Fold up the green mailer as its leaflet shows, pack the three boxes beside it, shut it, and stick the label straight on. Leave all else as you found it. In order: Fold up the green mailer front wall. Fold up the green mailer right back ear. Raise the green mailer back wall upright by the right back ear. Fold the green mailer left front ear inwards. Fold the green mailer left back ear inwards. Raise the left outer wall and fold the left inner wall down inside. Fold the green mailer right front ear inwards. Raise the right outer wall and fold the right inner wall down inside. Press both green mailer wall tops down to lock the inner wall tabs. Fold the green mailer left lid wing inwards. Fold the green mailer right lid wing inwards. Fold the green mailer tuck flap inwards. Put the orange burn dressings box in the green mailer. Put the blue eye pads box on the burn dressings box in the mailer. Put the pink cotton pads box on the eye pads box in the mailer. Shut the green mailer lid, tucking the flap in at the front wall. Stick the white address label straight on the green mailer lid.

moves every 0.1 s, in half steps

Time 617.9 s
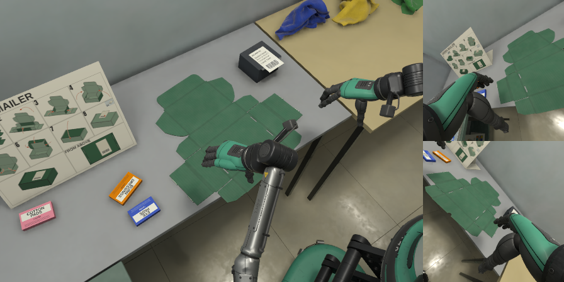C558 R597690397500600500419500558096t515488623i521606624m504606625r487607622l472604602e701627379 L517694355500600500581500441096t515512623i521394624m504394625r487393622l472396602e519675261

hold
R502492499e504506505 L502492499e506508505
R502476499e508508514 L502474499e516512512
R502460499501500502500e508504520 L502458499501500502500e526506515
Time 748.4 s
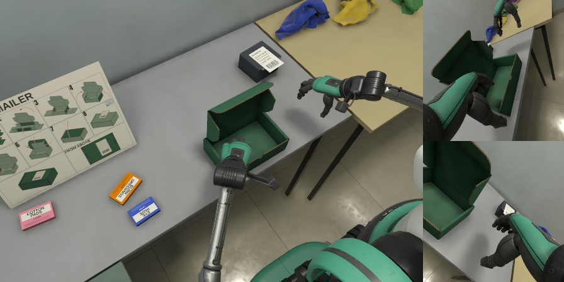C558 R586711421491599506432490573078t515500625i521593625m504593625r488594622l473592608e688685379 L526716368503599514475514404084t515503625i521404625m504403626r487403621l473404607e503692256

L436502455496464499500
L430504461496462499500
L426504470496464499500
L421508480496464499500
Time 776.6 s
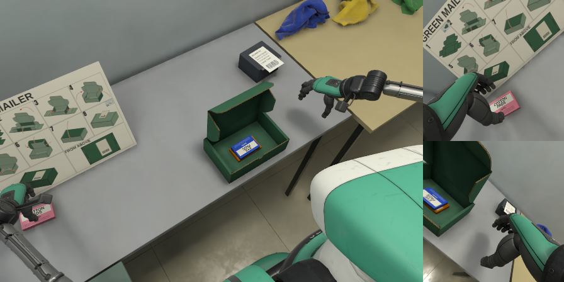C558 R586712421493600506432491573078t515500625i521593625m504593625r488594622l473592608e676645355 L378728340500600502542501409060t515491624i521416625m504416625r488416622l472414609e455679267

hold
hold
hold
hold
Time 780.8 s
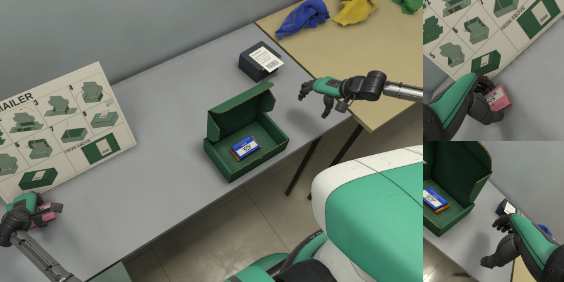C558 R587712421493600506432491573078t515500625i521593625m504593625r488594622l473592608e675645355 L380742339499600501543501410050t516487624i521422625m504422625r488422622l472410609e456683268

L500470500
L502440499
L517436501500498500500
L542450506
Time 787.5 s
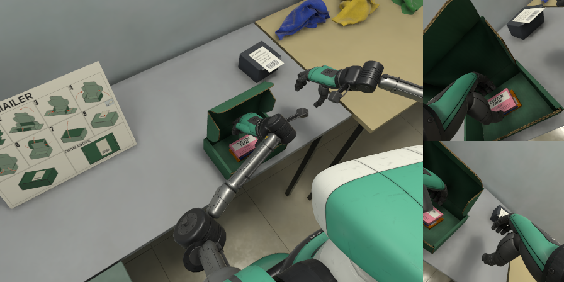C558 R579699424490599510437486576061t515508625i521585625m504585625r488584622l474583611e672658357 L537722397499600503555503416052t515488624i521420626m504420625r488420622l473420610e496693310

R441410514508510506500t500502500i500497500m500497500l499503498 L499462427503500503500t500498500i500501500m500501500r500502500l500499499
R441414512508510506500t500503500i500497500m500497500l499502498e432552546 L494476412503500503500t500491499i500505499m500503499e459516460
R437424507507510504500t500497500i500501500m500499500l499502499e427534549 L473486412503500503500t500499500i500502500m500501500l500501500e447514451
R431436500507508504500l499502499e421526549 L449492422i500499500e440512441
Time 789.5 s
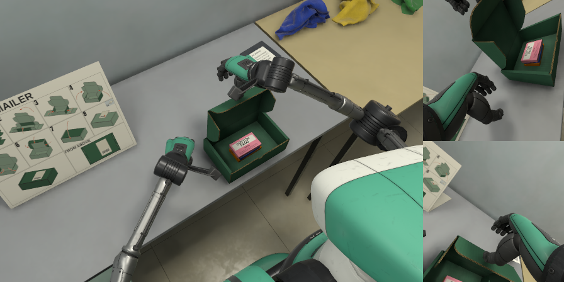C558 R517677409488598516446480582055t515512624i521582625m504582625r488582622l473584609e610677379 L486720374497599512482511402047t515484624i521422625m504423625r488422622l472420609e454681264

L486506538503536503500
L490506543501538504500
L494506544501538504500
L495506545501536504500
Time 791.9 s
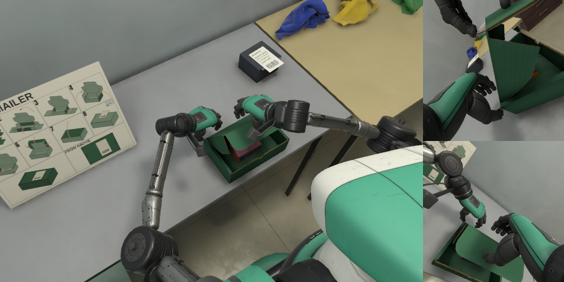C558 R530696390492599511446487583055t515511624i521582625m504582625r488582622l473584609e624687374 L504728404508598520424518438047t515484624i521422625m504423625r488422622l472420609e471684298

R517540474 L554506532503514497500
R516538476 L549506529503512497500
R509524487 L529502518503506497500
R503508495 L508500506502502499500
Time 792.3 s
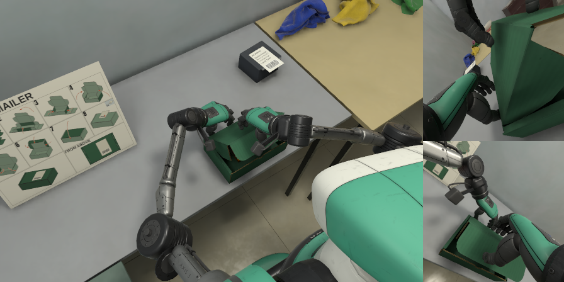C558 R533703386492599511446487583056t515510624i521582625m504582625r488582622l473584609e629690371 L513729409511597521420521444047t515484624i521422625m504423625r488422622l472420609e478684305

Rt499500500
hold
R500502500
R503516497503500503500e514498498
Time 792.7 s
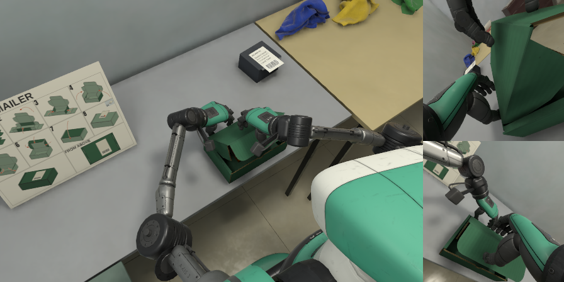C558 R532703386492599511446487583057t515510624i521582625m504582625r488582622l473584609e629690371 L513729409511597521420521444047t515484624i521422625m504423625r488422622l472420609e478684305

R505530494507500504500t500501501
R505536494513500509500
R502536499516500512500
R497536503516500510500t500503500
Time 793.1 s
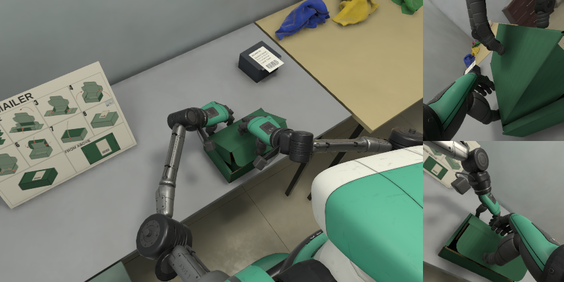C558 R533710385487597521448476582058t515509625i521582625m504582625r488582622l473584609e634691368 L513729409511597521420521444047t515484624i521422625m504423625r488422622l472420609e478684305

R494534508513500509500t500504500
R496522507t500505500
hold
Rt501506499 Li500501500
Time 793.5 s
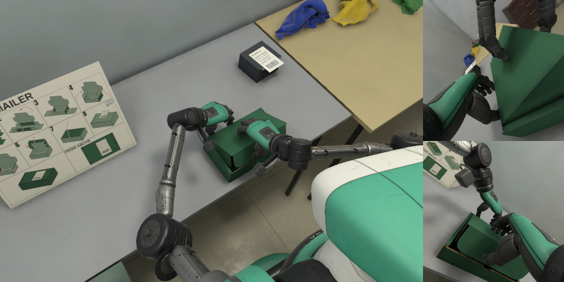C558 R532714386484596524448471581058t514509625i521582625m504582625r488582622l473584609e637693366 L513729409511597521420521444047t514484624i521422625m504423625r488422622l472420609e478684305

Rt501507499 Lt501500500
R497500505500500500500 Li501501500
R495500510492500494500t501506500
R491500513486500490500t501506500
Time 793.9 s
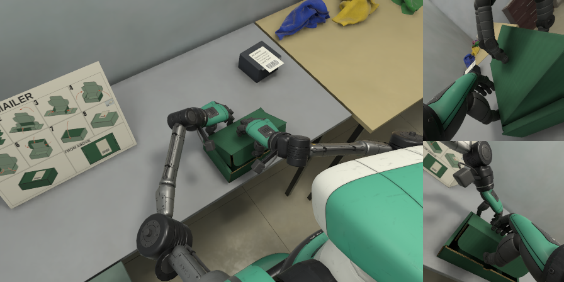C558 R532714387487597520447476582056t515511624i521582625m504582625r488582622l473584609e636692367 L513729409511597521420521444047t514484624i521422625m504423625r488422622l472420609e478684305

R494508508494500495500
R500518500506500505500
R505522494514500510500t501507500 Lt502500500
R506522492519500513500
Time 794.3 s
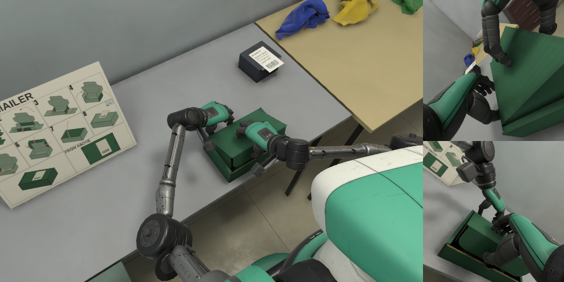C558 R532718386484596525448471580056t515511624i521582625m504582625r488582622l473584609e636693366 L513729409511597521420521444047t515484624i521422625m504423625r488422622l472420609e478684305

R503516495513500509500
hold
Rm501499501
Rt501506501i500499501
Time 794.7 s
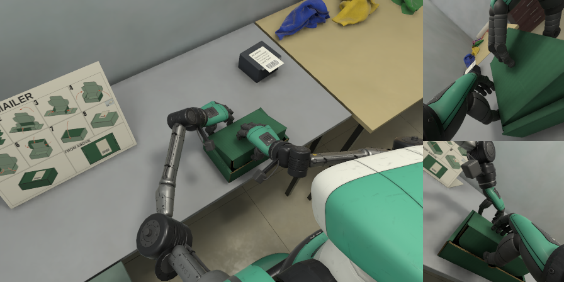C558 R532719386482594528449466579056t515512624i521582625m504583625r488582622l473584609e639694364 L513729409511597521420521444047t515484624i521423625m504423625r488422622l472420609e478684305

R501502502
R504506499495500497500t502506500m500498500 L501500502
R505510494489500493500i500499500 L499500502i501500500
R503512495481500487500t500504499r499496500l500496500 L495498504
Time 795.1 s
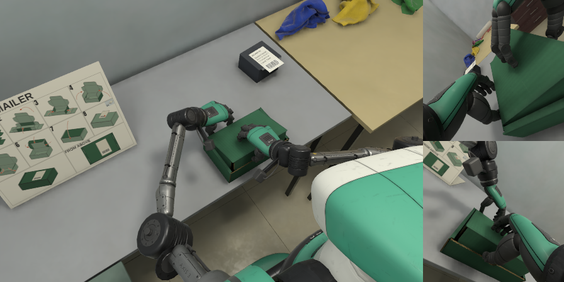C558 R533720385485596523448472581057t516512625i521583626m504585626r488582622l473584609e639694364 L513729410511597521420521444047t516484624i522423625m504423625r488422622l472420609e478684306

R501510498476500482500t499507499i500495499m500494499r499495500l500495500e477492515 L491496505500498500500i500499500
R501510498473500481500t500506499m500495499 L482492501500496500500t499500500i499500500
R502508499474502483500t500507499i500496499m500494499r500497500l500497500 L474488496498494501500
R500508500474502483500t500507500i500495500m500494500 L469484488499494502500e475488487
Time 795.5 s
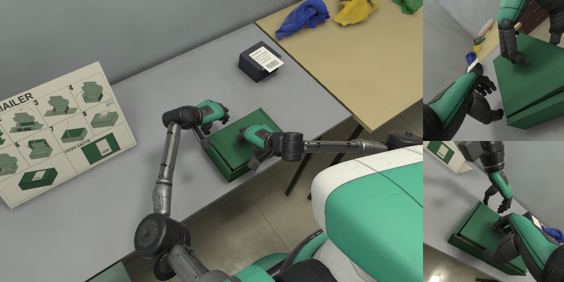C558 R534722384497600504446495584049t515517624i521579625m504583625r487577622l473579609e634693367 L508727409510597520422520441047t515484624i521422625m504423625r488422622l472420609e477683305

R500508500476500482500t500504500i500497500r500498500l500498500 L469482488499494502500
R500504500484498490500t500498500i500501500m500499500r500506499l500506500 L479488492
Rt500491500i500505500m500502500l500505500
Ri500506500m500503500l500504500
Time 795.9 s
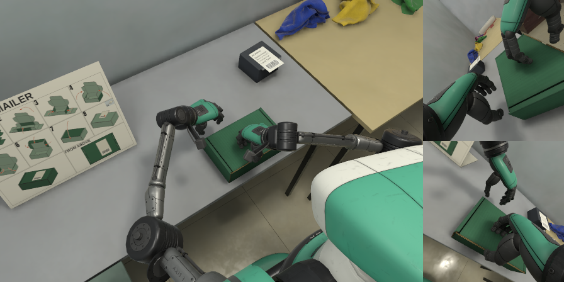C558 R534723383503600495445506583050t515515624i521579625m504580625r487581621l473583609e630693368 L504725408509598520423519440047t515484624i521422625m504423625r488422622l472420609e473682303

Rl500502500
Ri500504501m499502501
R498502501m499502501
R500504500
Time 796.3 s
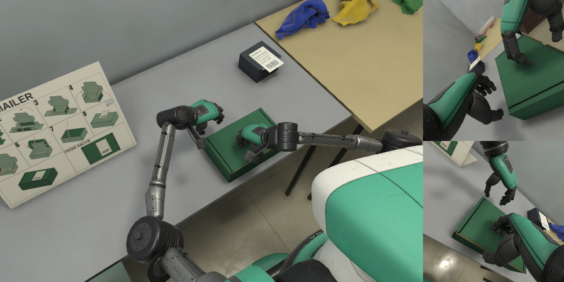C558 R534723383503600495445506583056t515512624i521583626m503582625r487582621l473585609e630693368 L505725408509598520423519440047t515484624i521422625m504423625r488422622l472420609e473682303

R500506500
Rm500501500
hold
Ri500500499m501501500
hold
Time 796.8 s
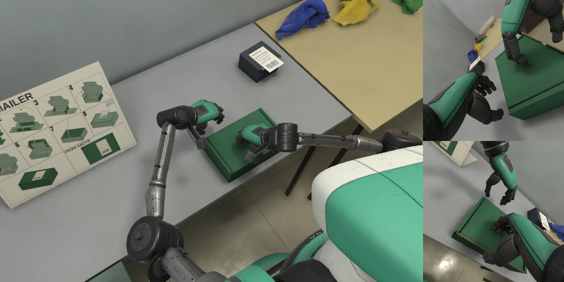C558 R534723383503600495445506583056t515512624i521583625m504583625r487582621l473585609e630693368 L505725408509598520423519440047t515484624i521422625m504423625r488422622l472420609e473682303

hold
R500476500i500499500 L475476478499492502500
R503450503502500501500 L449454457495486504500
R510444520508496506500m500499500 L437444446495484504500
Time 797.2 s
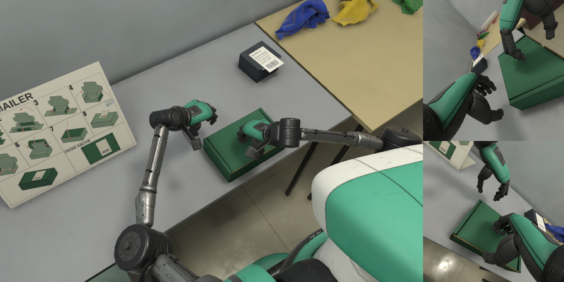C558 R534717384502600496445504583056t515512624i521582625m504583626r487582621l473585609e630692369 L497719402505598519427517434047t515484624i521422625m504423625r488422622l472420609e468680298

R521456535514494510500 L443450450495484504500
R532468551520492517500 L466468471497490503500
R537472560523488520500 L491490490
R538474564523488522500
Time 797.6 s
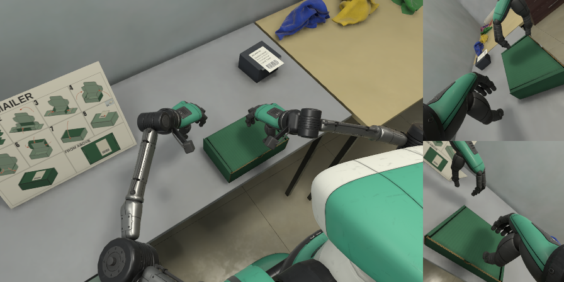C558 R540710394491599509440487579056t515512624i521582625m504582625r487582621l473585609e643686368 L491714397503598518430514430047t515484624i521423625m504423625r488422622l472420609e462678291

R538476564523488522500
R538478562523488522500
R538480562525488522500
R538488562525488522500
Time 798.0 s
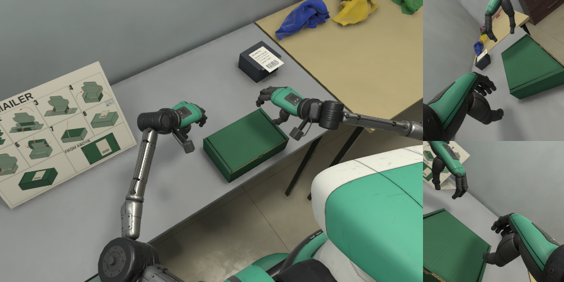C558 R549705411472592529438460567056t515512624i521582625m504582625r487582621l473585609e660676363 L491714397503598517430514430047t515484624i521423625m504423625r488422622l472420609e462678291

R536494564524488524500
R536500564524488524500
R536506562525488522500
R534512563525488522500
